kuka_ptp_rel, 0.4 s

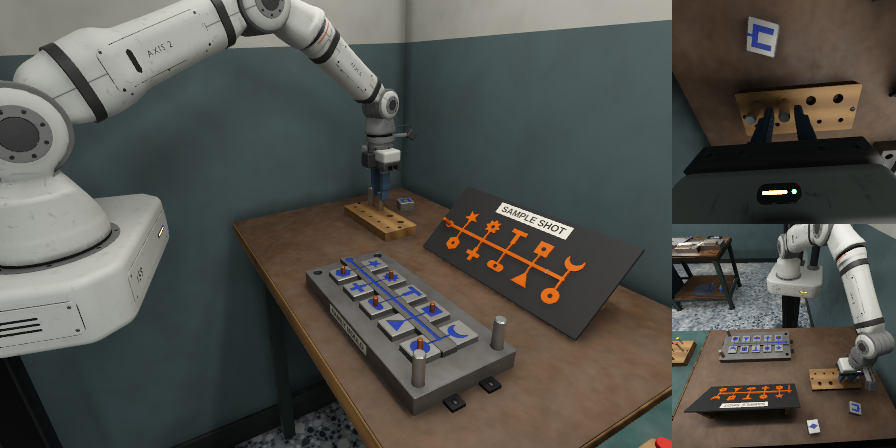R joints -30 62 66 0 52 16, 657 341 70, 0 0 -100, 24 -97 0, 29. Torso joints 584. Base. Camera 352 -566 400, 18 90 -40, 98 -22 -4

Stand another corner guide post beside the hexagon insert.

PTP_REL {A1 -0.01, A2 0.34, A3 -0.26, A4 0.00, A5 -0.03, A6 0.01}
GRIP(0.0)
